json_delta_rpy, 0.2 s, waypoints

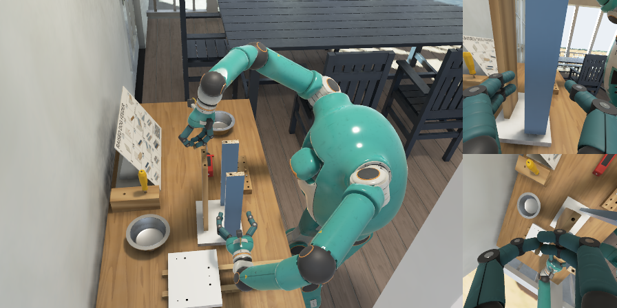R 542 9 435, 28 2 -96, -84 -48 -25, 0, tips 0 -9 129, 12 4 128, -12 8 131. L 412 121 192, 1 -100 3, -100 -1 3, 80, tips 0 49 145, 12 -48 147, -12 -47 146. Base. Camera 576 954 1283, -12 -72 -68, -99 13 4

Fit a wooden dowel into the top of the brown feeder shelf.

{"right": {"position": {"x": 12.5, "y": -0.3, "z": 10.3}, "rotation": {"roll": -0.6, "pitch": -5.9, "yaw": 6.8}, "thumb": {"thumb_x": 0.0, "thumb_y": 2.4, "thumb_z": -1.6}, "index": {"index_x": 0.0, "index_y": 0.2, "index_z": 0.3}, "middle": {"middle_x": 0.0, "middle_y": -3.9, "middle_z": -2.0}}, "left": {"position": {"x": 0.0, "y": -0.1, "z": 0.1}, "rotation": {"roll": 0.0, "pitch": -0.1, "yaw": 0.0}, "grip": 0.64, "thumb": {"thumb_x": 0.0, "thumb_y": 0.4, "thumb_z": -0.1}, "index": {"index_x": 0.0, "index_y": -0.7, "index_z": -0.1}, "middle": {"middle_x": 0.0, "middle_y": -0.4, "middle_z": 0.0}}, "base": {"forward": 0.0, "left": -0.1, "turn_left": 0.0}}
